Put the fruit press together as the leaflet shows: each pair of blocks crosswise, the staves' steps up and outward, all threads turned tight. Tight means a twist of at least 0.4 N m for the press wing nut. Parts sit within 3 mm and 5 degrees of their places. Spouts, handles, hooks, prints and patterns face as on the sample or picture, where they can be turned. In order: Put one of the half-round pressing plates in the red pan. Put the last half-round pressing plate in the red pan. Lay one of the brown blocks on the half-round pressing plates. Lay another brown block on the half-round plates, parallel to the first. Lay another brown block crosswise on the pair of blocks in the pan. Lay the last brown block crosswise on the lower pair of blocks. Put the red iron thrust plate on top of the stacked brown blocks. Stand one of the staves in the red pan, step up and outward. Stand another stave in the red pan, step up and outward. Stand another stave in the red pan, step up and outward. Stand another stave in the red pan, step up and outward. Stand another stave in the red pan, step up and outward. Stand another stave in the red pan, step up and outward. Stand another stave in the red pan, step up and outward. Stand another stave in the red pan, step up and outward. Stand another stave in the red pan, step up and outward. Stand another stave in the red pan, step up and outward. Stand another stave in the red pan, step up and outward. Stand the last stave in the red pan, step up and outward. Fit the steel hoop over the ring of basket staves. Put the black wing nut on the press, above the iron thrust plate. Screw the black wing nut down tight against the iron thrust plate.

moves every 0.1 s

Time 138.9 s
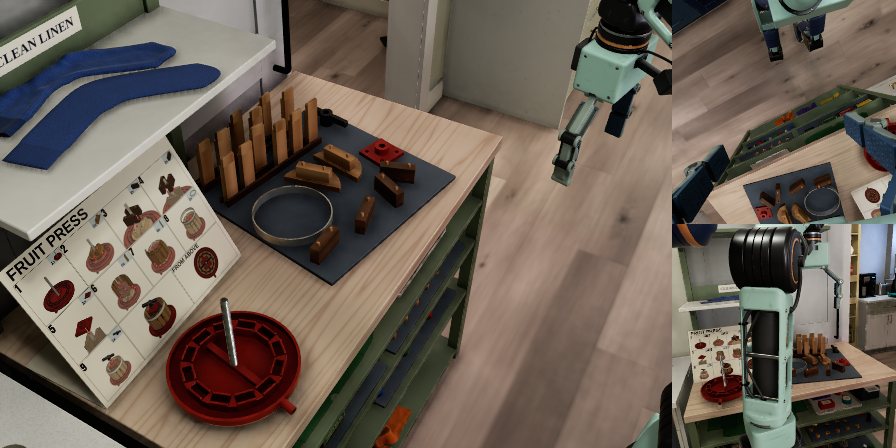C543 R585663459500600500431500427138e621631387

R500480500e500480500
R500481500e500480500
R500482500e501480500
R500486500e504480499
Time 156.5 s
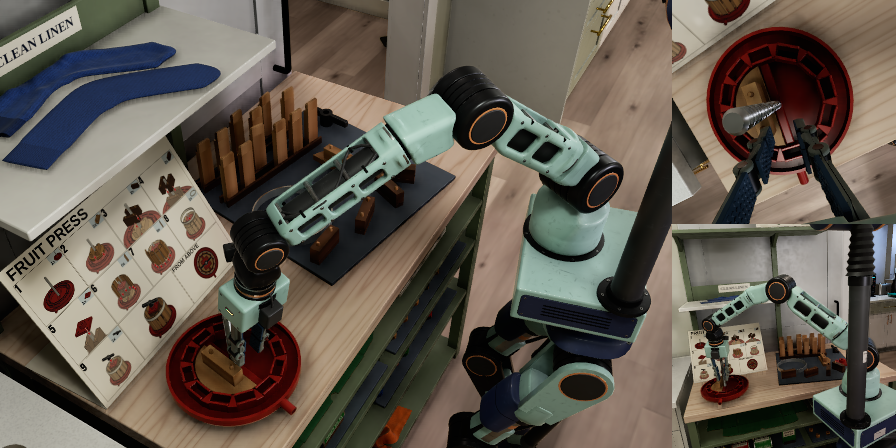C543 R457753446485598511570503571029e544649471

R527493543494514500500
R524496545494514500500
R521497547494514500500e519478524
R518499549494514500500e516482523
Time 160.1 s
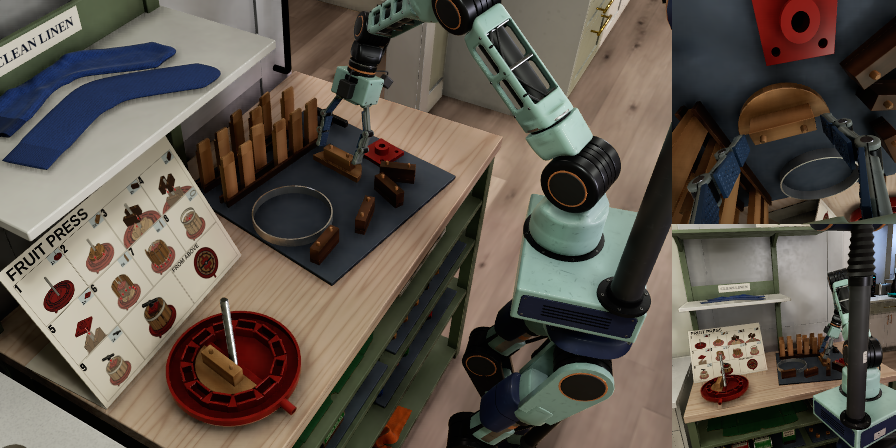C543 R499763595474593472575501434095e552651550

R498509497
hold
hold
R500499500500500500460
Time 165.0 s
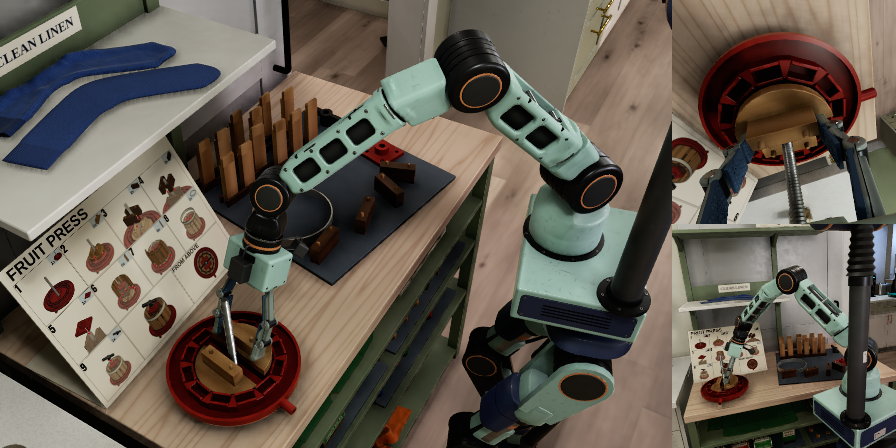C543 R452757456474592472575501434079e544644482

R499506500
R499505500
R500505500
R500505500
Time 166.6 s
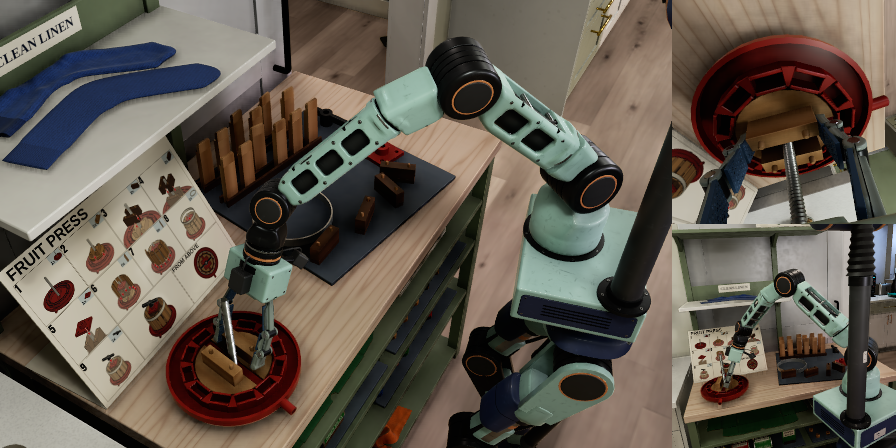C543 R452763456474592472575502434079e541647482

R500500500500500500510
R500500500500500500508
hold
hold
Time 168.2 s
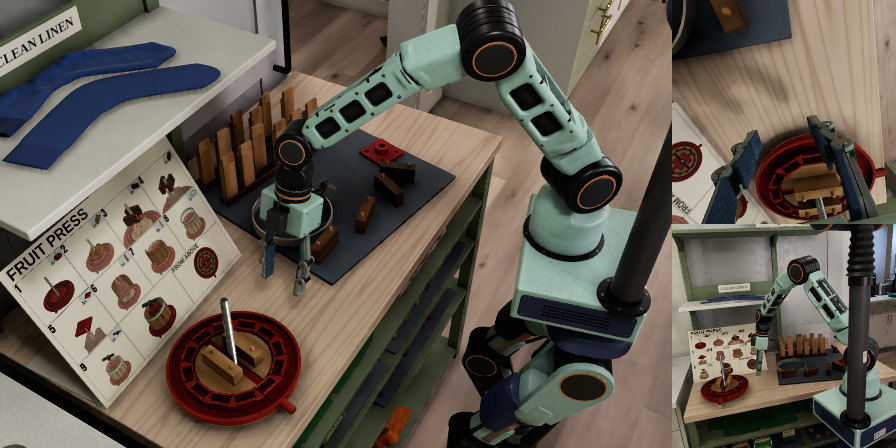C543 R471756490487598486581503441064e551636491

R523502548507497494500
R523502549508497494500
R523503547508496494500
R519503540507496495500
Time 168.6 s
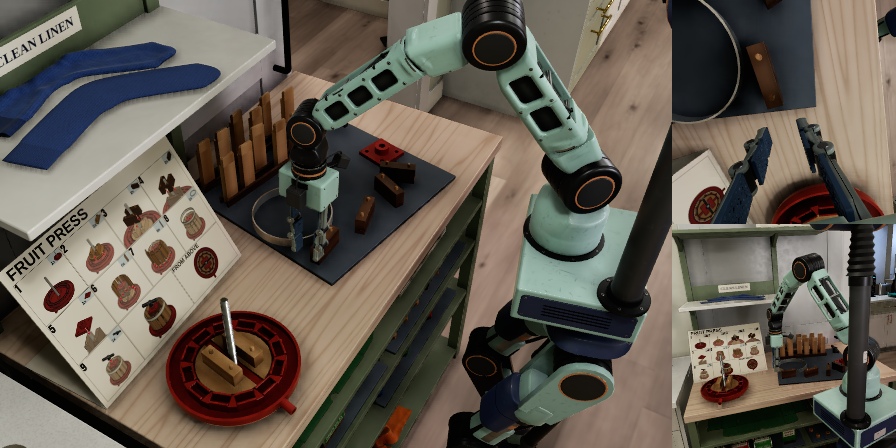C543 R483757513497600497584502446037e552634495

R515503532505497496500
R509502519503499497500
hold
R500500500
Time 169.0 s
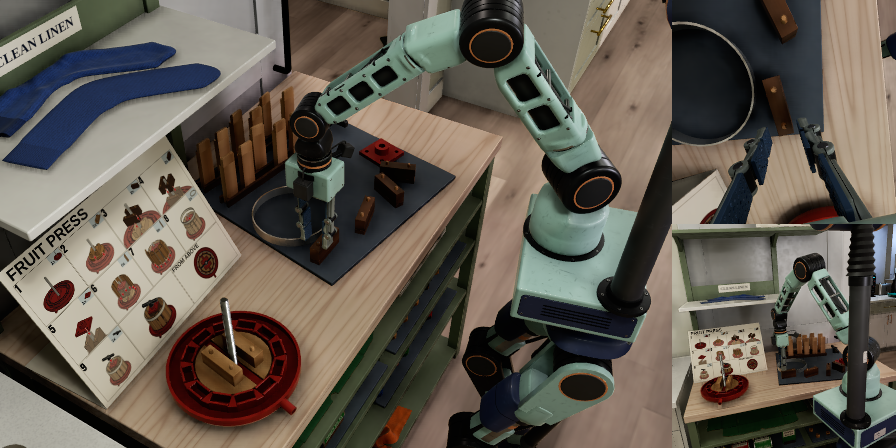C543 R486758520500600501585500448037e552634497

hold
R500501500e499501495
R500509500
R500519499
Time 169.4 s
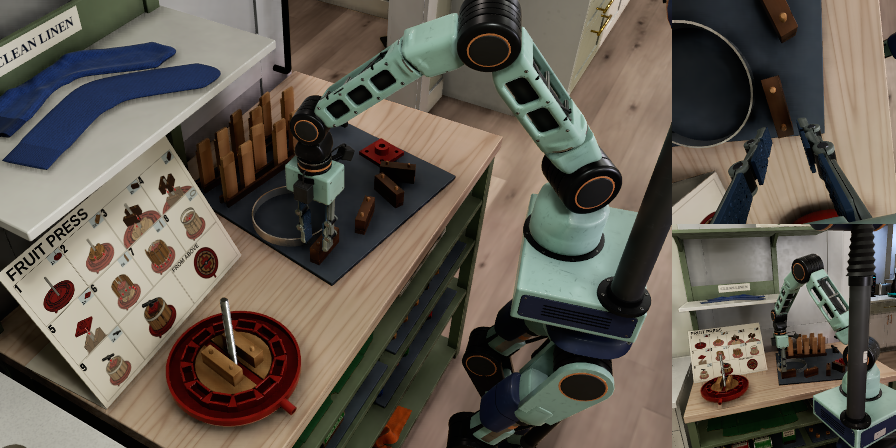C543 R486760520500600501585501448037e551635496

R500523500
R500521500
R500513499
hold
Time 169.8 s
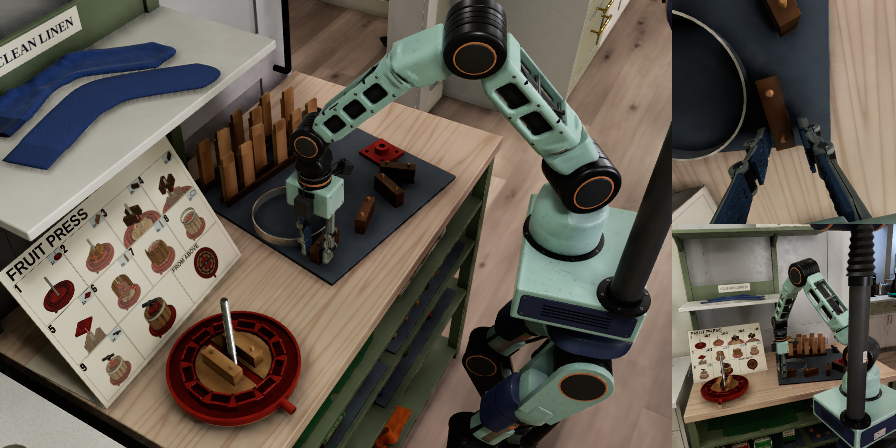C543 R486768520500600501585500448037e547639496

R500500500
R500500500500500500464
hold
hold
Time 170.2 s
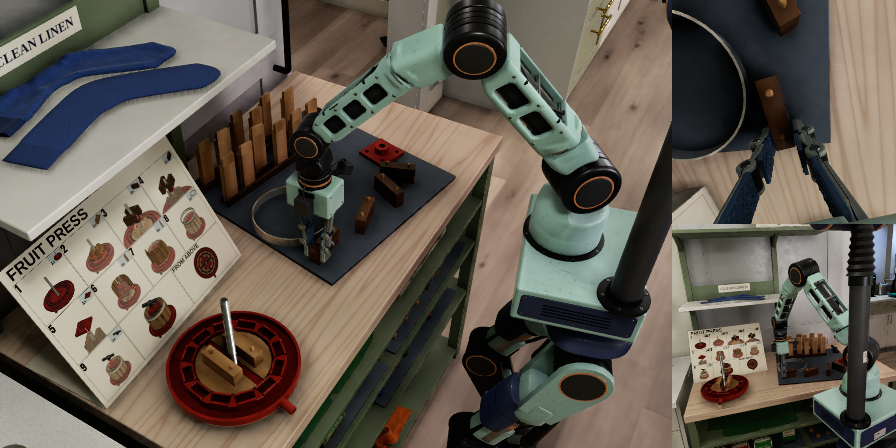C543 R486768520500600501585500448022e547639496

hold
hold
hold
R500499500
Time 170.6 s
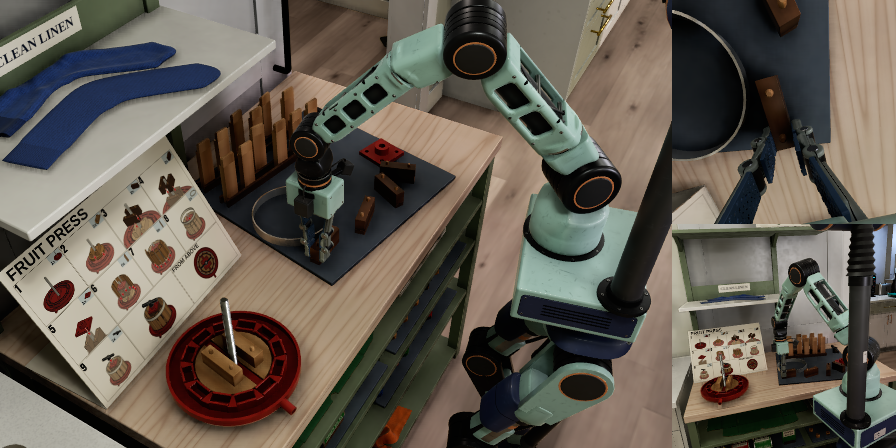C543 R486768520500600501585500448021e547639496

R499493497
R498487492
R495486478501501500500
R492488463501502500500
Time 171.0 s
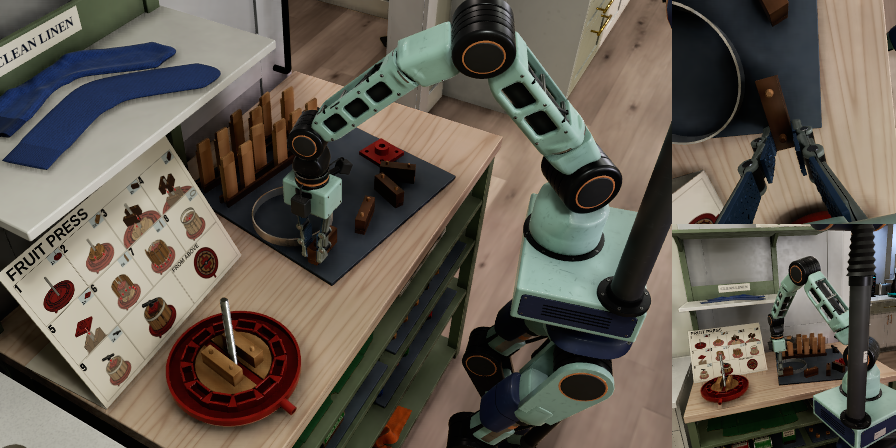C543 R484763513500600502585501447021e549637494

R490489453500502500500
R488490450500502500500
R488490450500502500500e501505476
R488490449500502500500
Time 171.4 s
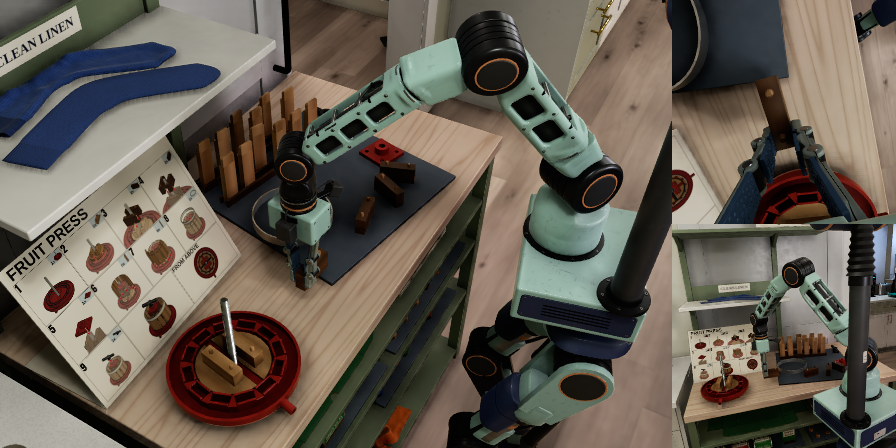C543 R479758491500600502583501444021e550638484

R488490449500502500500
R486490449500502500500
R486490450501502500500
R485490449501502500500
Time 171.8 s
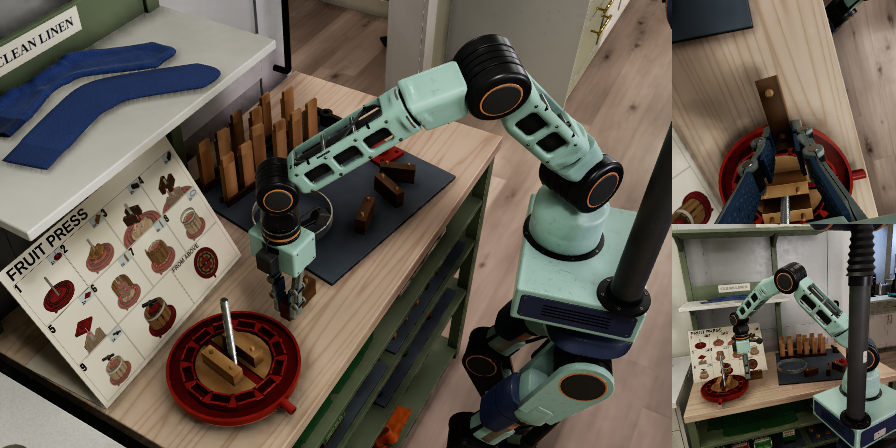C543 R473754471500600503581502442021e549642475

R484490450501502501500e494517476
R482490451501502501500e492520476
R479491453501502501500e487525479
R475493458500503500500e483530483
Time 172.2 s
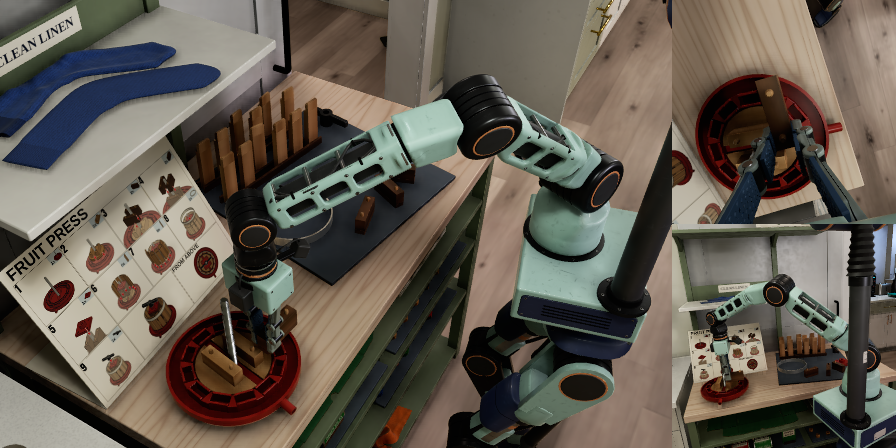C543 R463749447500600506579504439021e545651465

R473496469499503500500
R471498481498502501500
R473502495496502501500
R476503504496503501500
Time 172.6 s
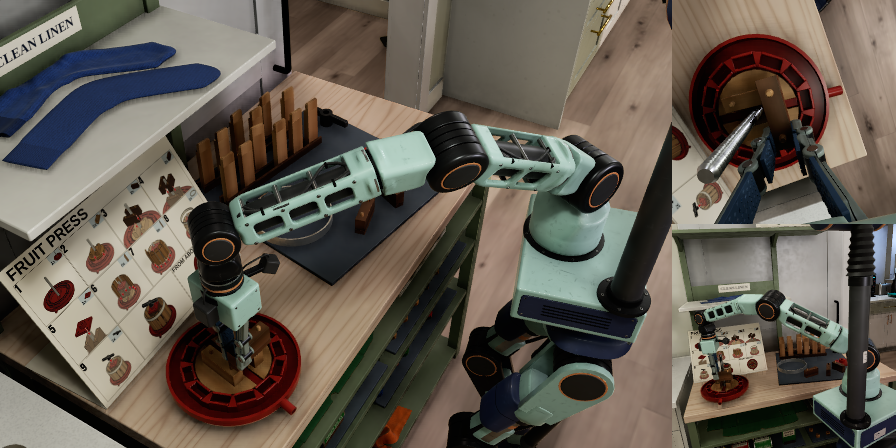C543 R451749441500600503577502436021e535665463

R485502506497502501500
R495500502
hold
R500500500
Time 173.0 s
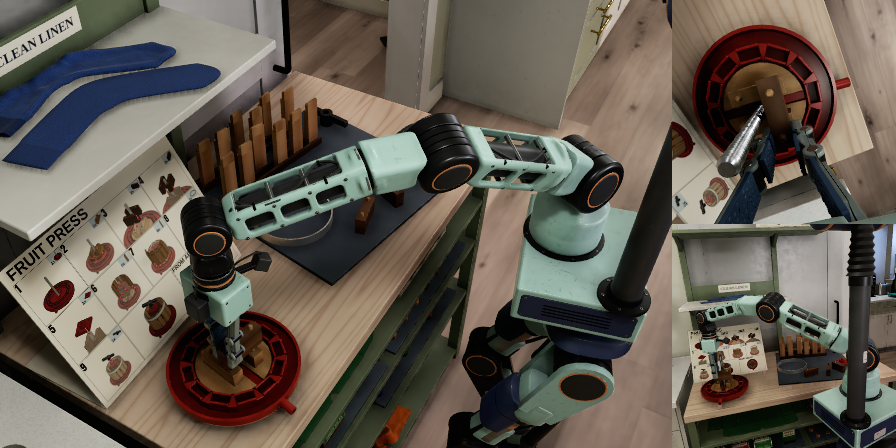C543 R449750442499600501576501435021e533667465

hold
hold
R500500500
R500502499
R500504498
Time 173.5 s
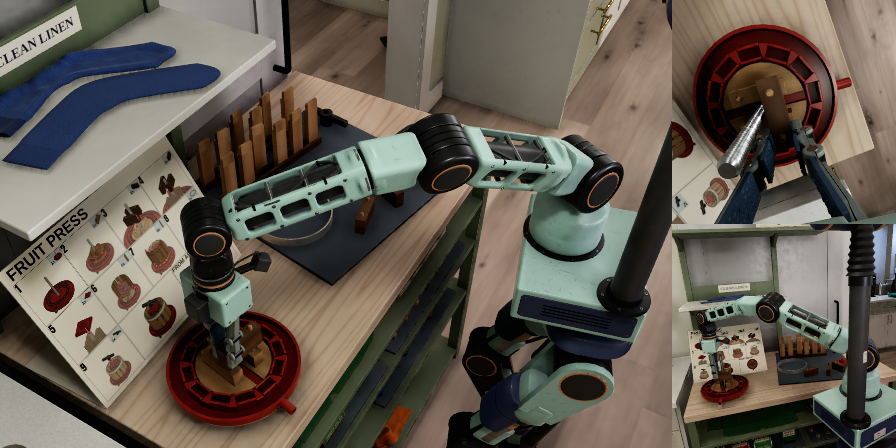C543 R449750442499600501576501435021e533667465

R500505499
R500505500
R500505500
R500505500
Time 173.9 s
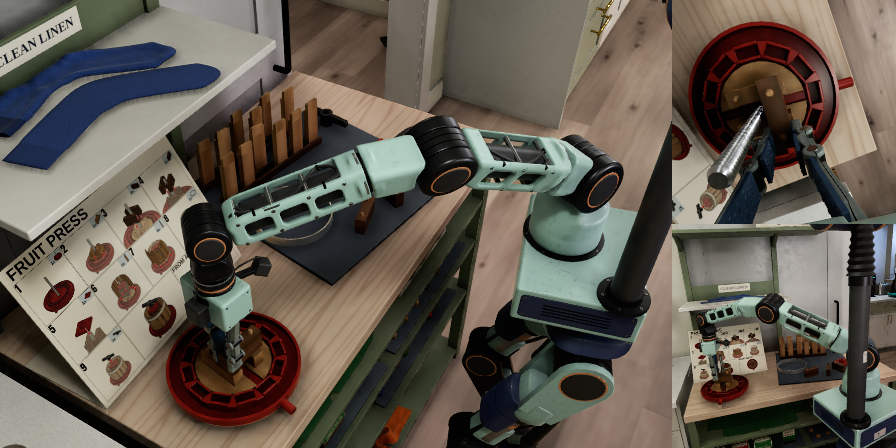C543 R449752441499600501576501435021e532668464

R500505500
R500504500
hold
hold
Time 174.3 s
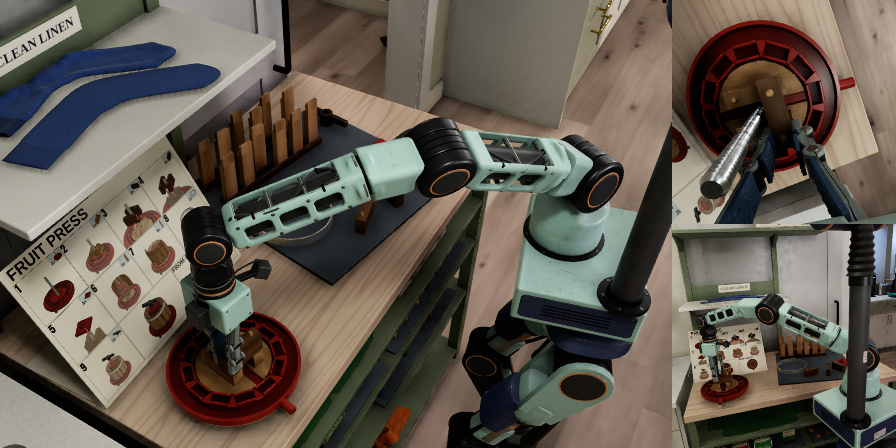C543 R449754441499600501576501435021e532669464

R500501500500500500510
R500501500500500500508
hold
hold
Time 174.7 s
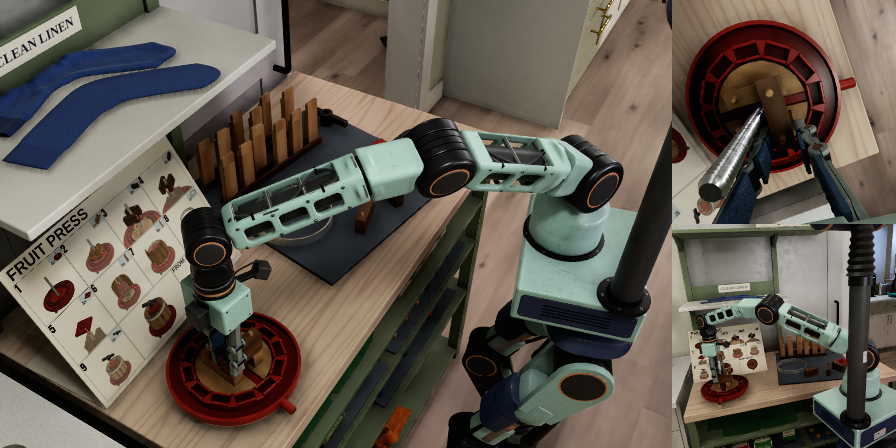C543 R449754441500600501576501435029e532669464

R500495500
R500485500
R501477499
R503477498
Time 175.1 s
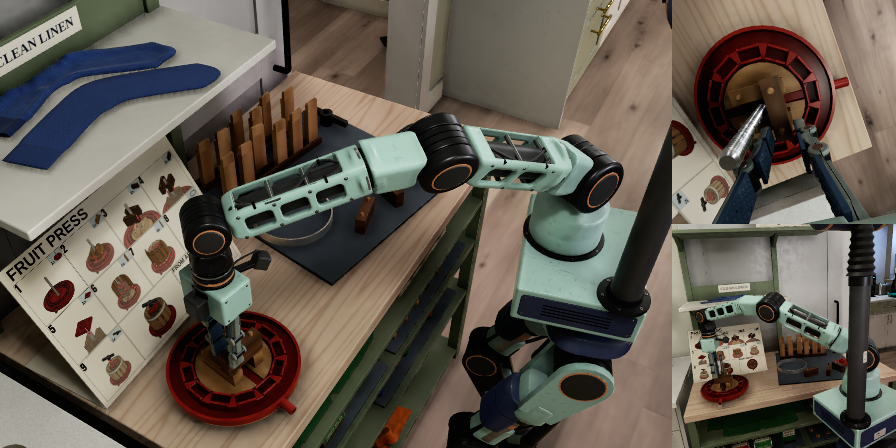C543 R449747441499600501576501435029e533667465

R508481496500499500500
R517487495500497500500
R525492499501496500500
R530496511501495500500
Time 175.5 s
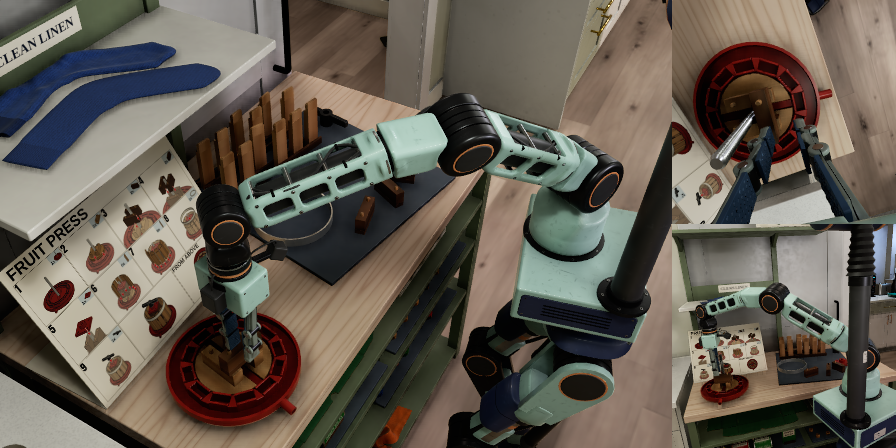C543 R457742440499600502579502439029e539659464

R531501523500495500500
R530504534500495500500e526467512
R529506541501495500500e523471515
R526507545501495499500e519475519
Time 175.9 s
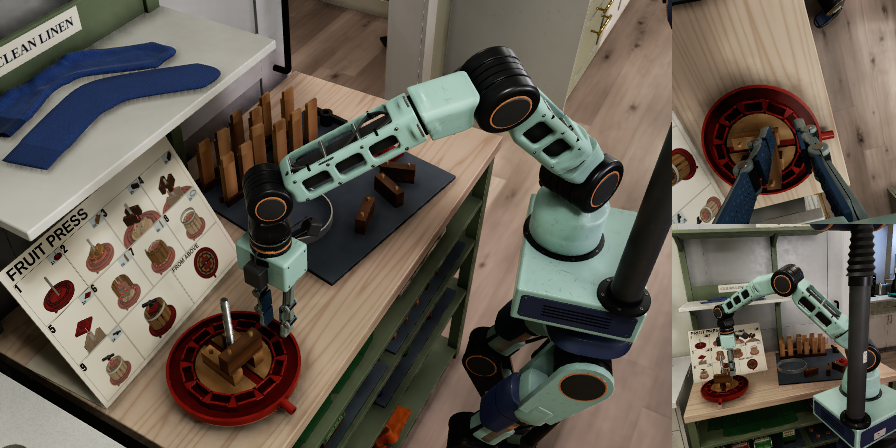C543 R471744456498600502583502445029e551643469

R524507547500496499507e515480520
R522507547500496499500
R522506547501496499500
R521506549501496499500
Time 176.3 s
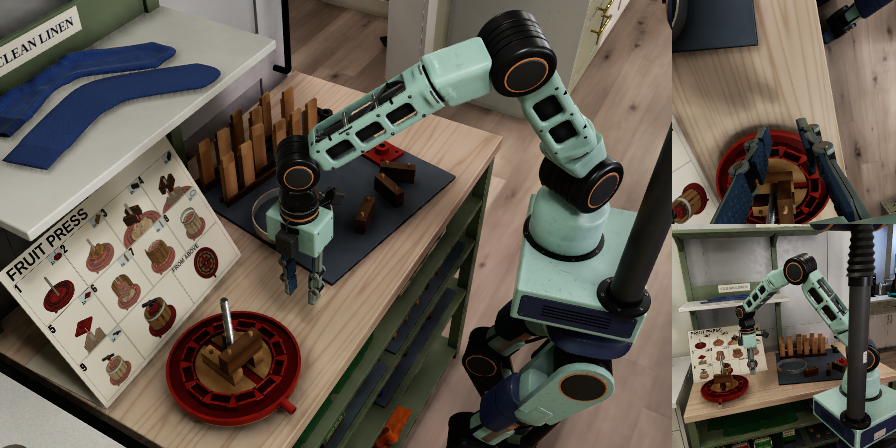C543 R481747477499600501587502450036e557635479

R521507548501496499500
R520507547500497500500
R520506548500497500500
R520506548500497499500
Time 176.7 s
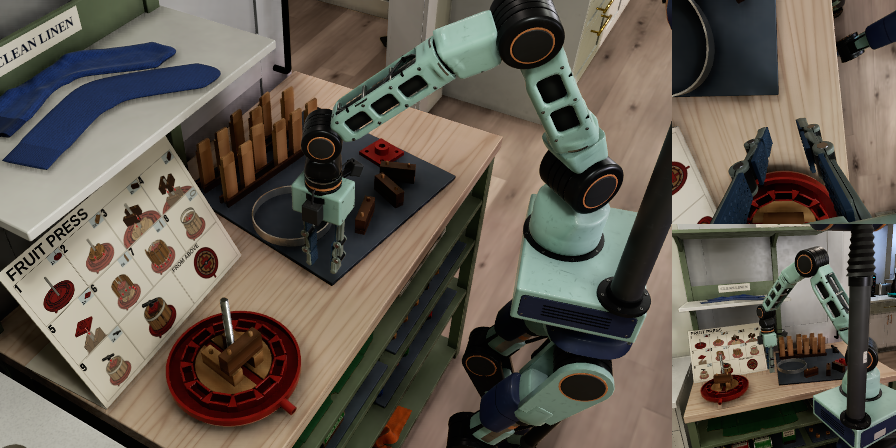C543 R489750495499600501589502454036e562630489

R519506548501496499500e505494514
R519506549501496500500e505495514
R519506548500497500500
R519506549500497499500
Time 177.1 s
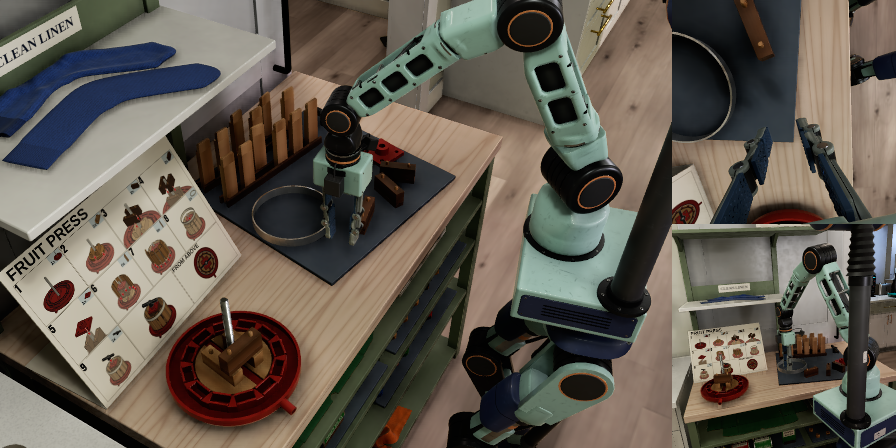C543 R500753519499600500592501460036e565627496

R518506548501496499500
R519506549501496500500
R519506549500496500500
R518507549500496500500
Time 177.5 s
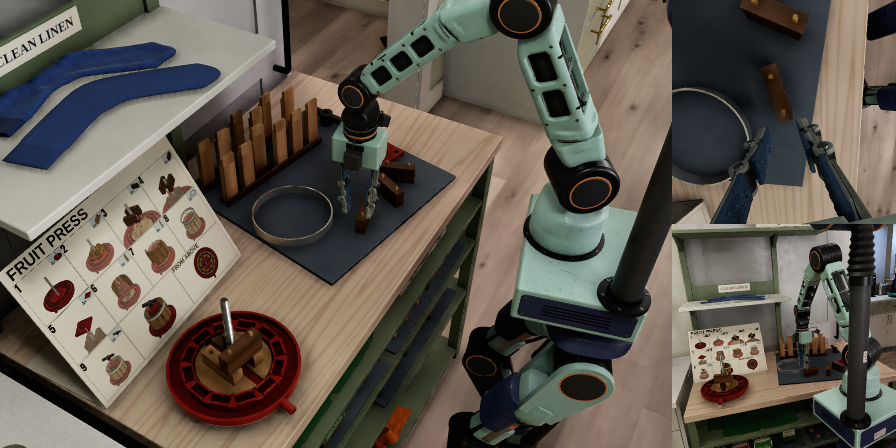C543 R507755538499600500594501465036e565627505

R516507544501497500500
R514505537501497500500e494504511
R509503525e495503507
R504502512
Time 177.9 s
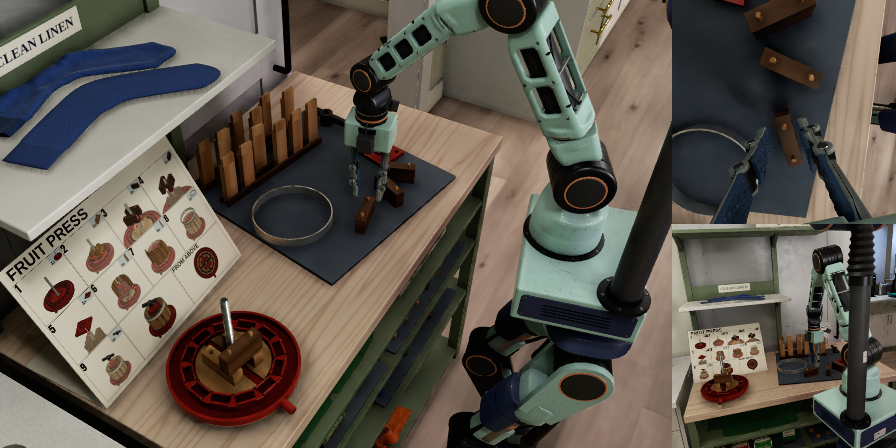C543 R514758554499600501595501469036e563628511

hold
hold
hold
R500510500
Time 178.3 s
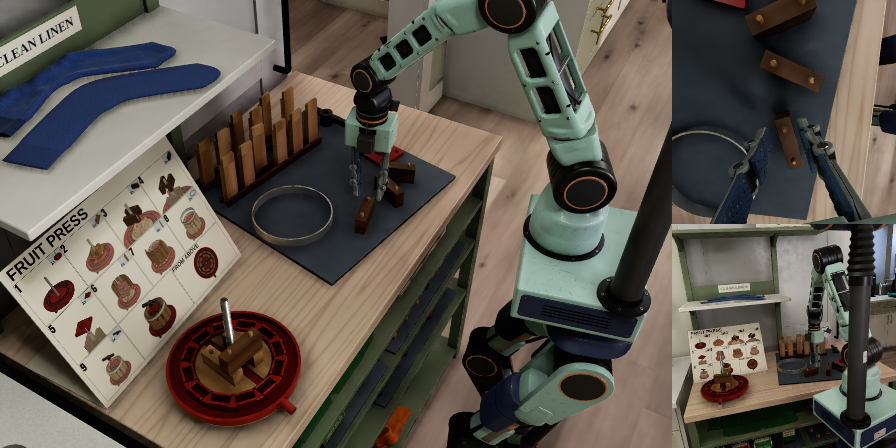C543 R514758555499600501595501469036e563628511

R500519500
R500524500
R500521499
R500513499
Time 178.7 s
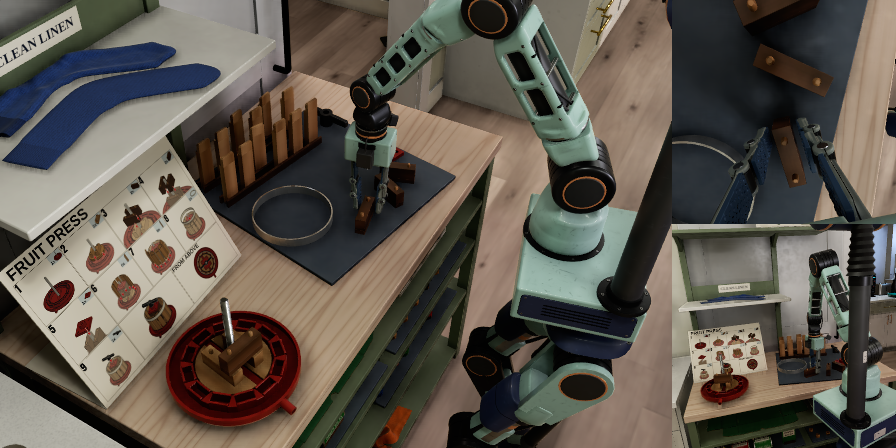C543 R514768554500600501595501469036e557632513

R500504500
hold
R500499500500500500464
hold
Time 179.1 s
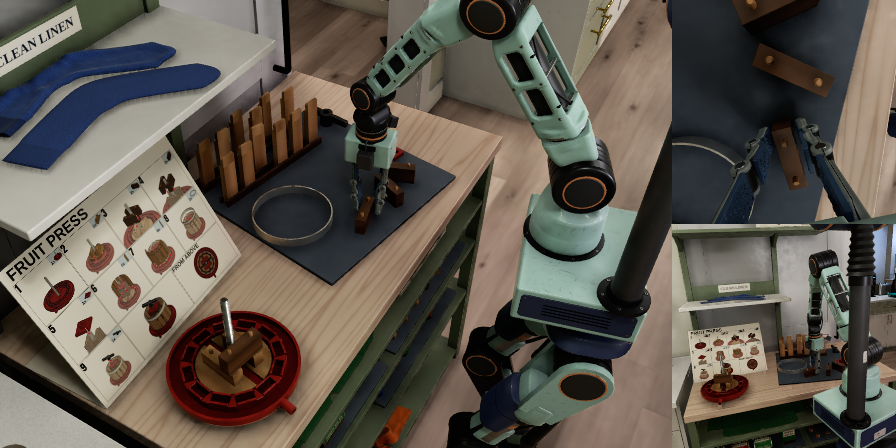C543 R514768554500600501595501469033e556632513

hold
hold
hold
hold
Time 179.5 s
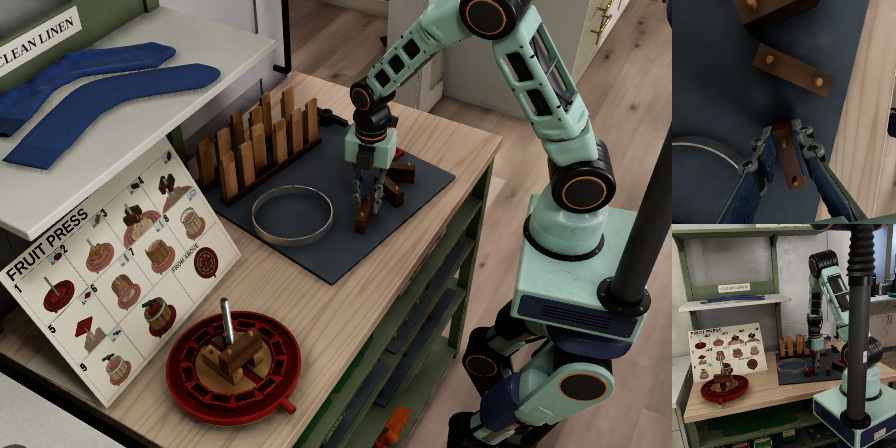C543 R514768554500600501595501469021e556632513

R500499499
R498494497
R495488492500501500500
R486487480500503500500
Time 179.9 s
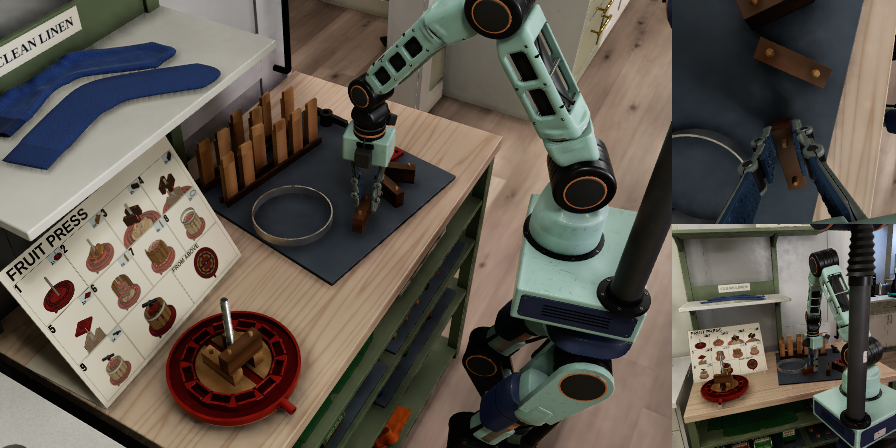C543 R512764552499600501595501468021e558631512

R477489467500504500500
R472490460501505499500
R471490457500506500500e495503475
R470490456499506501500
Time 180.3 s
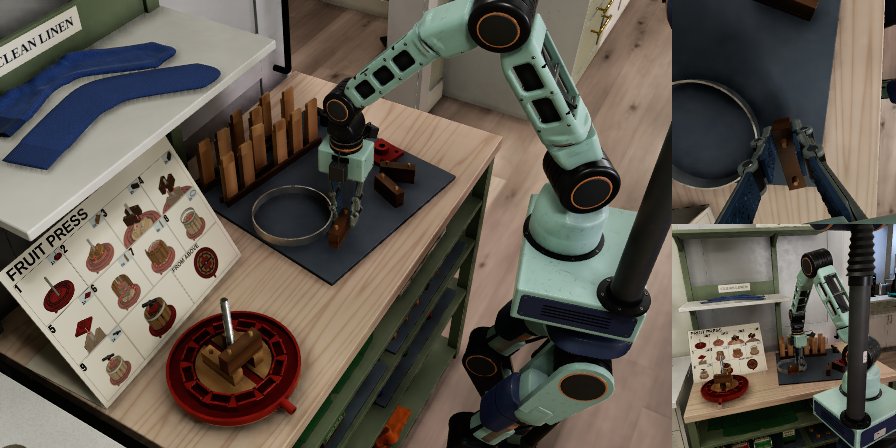C543 R499760534500600502592501460021e557631502

R470490455499506501500
R470489456499505500500
R470488456499505500500
R470489455499506501500
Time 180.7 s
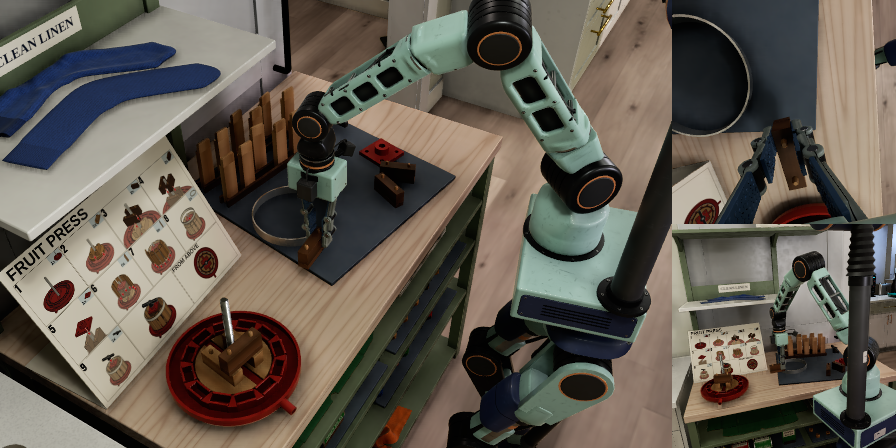C543 R486755515500600501588501452021e554633494

R471490456499505501500
R470490455499505501500e490511479
R470491455499505500500
R471492456500505500500
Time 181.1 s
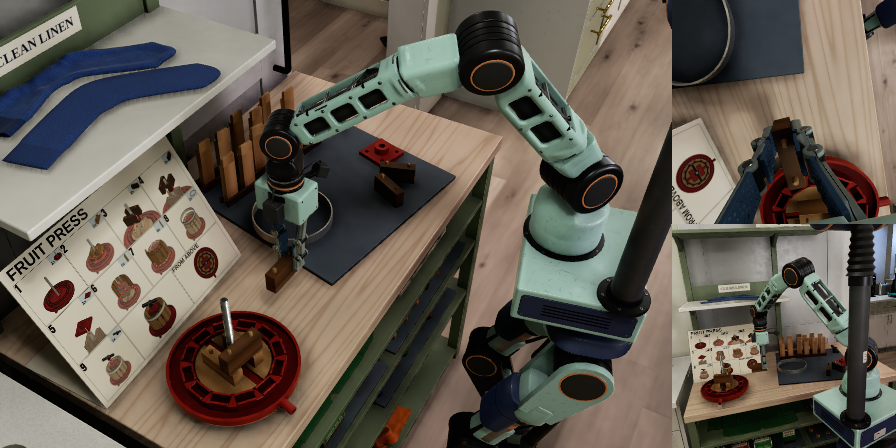C543 R472751495500600501584501445021e550638485

R470493456499505501500
R471495455499505501500
R470497455499505501500
R471499455500505500500e482527479
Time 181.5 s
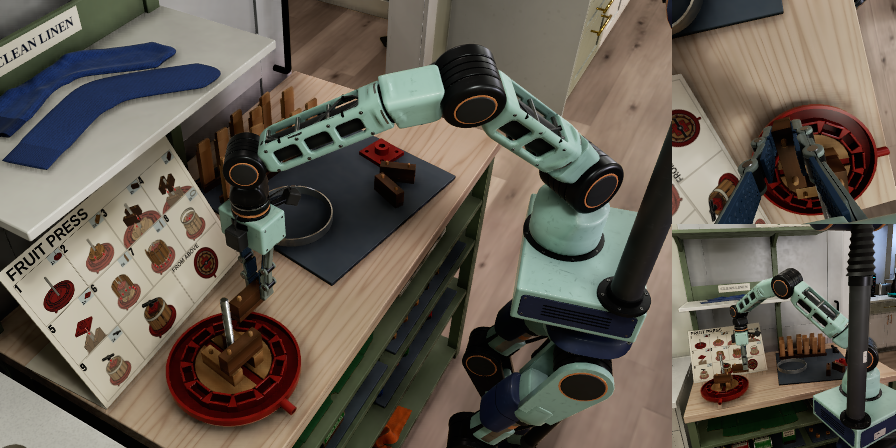C543 R459749476499600501579501439021e543647477

R473501457500505500500e481530480
R476503463500504500500e483529485
R481503472500503500500
R489502485
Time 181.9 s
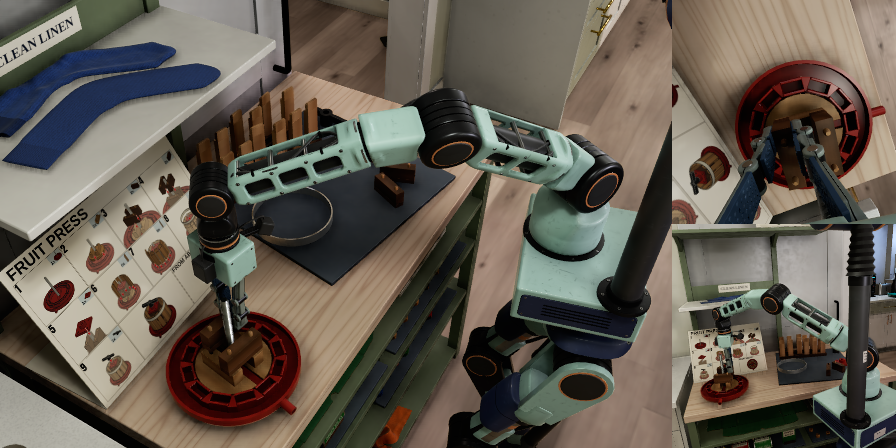C543 R449750461500600502576501435021e534660470

hold
hold
hold
R500500500
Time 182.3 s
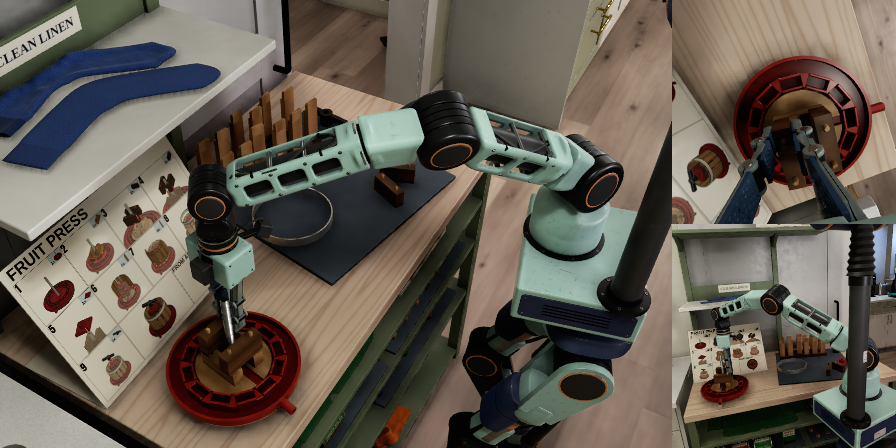C543 R449750461500600501576501435021e534661470

R500502500
R499503500
R499504500
R499504500500499501500
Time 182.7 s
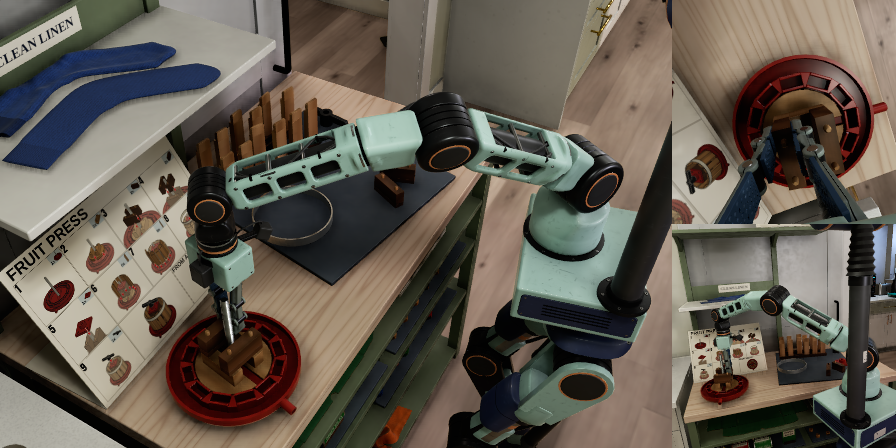C543 R448751461500600501576501435021e533662470

R500505500
R501504500500500500500
R500505500
R500504500
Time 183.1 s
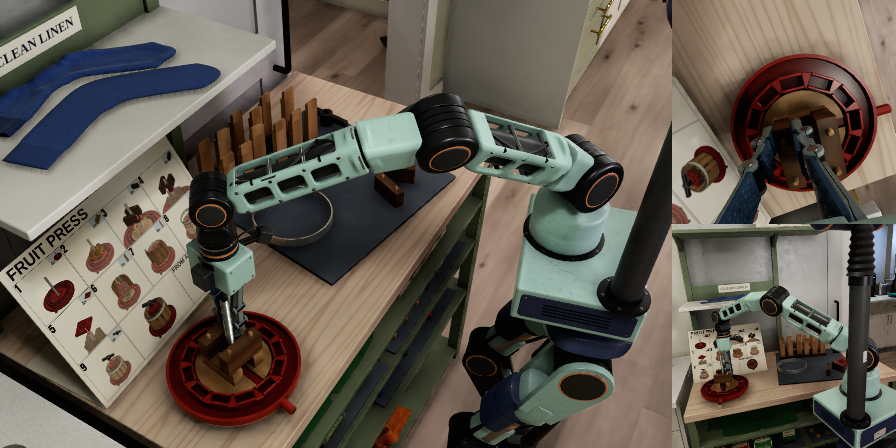C543 R448753461500600501576501435021e533662470

R500502500
hold
hold
R500501500500500500510
R500501500500500500508
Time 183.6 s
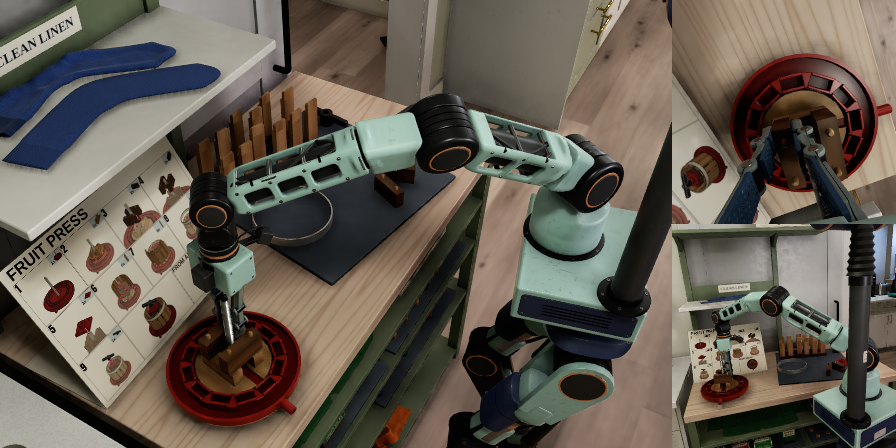C543 R448754461499600502576501435026e533662470

hold
hold
R500494500
R500483500
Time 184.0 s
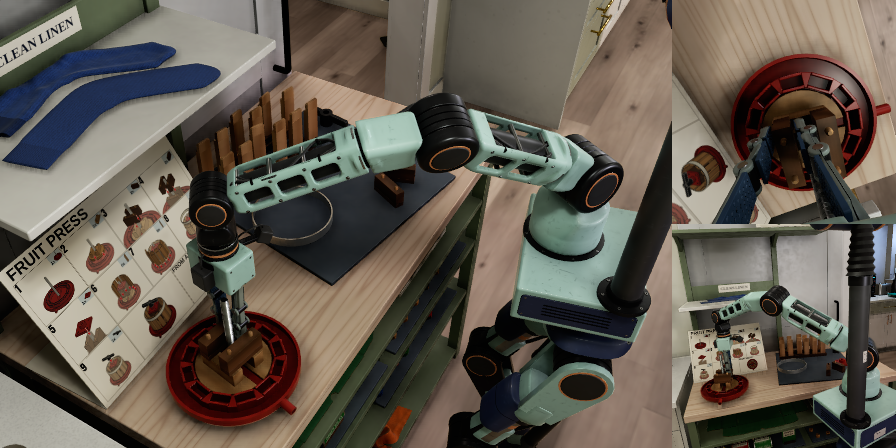C543 R448752460499600501576501435029e534662470

R500477501
R502479503
R507487510500501500500
R515496520500502500500
